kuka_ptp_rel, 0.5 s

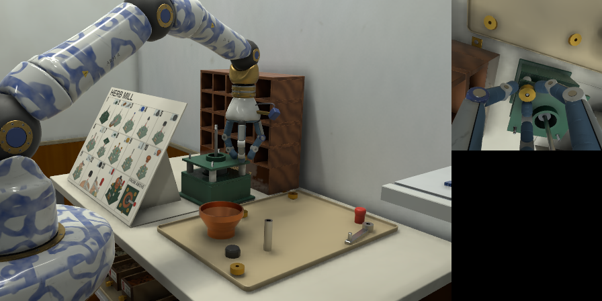R joints -13 52 5 59 -4 70 -151, 640 160 940, 0 -1 -100, -98 20 0, 30, tips 0 -23 147, 20 11 146, -19 12 147. Torso joints 526. Base. Camera -52 -717 1219, 57 79 -23, 81 -59 1

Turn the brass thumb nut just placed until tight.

PTP_REL {A1 -0.08, A2 -0.01, A3 -0.07, A4 0.03, A5 -0.09, A6 -0.10, A7 -0.03}
GRIP(19.7)
SET_thumb({thumb_x 0.0, thumb_y 4.5, thumb_z 0.0})
SET_index({index_x -3.2, index_y -1.3, index_z 0.2})
SET_middle({middle_x 3.4, middle_y -3.4, middle_z 0.6})
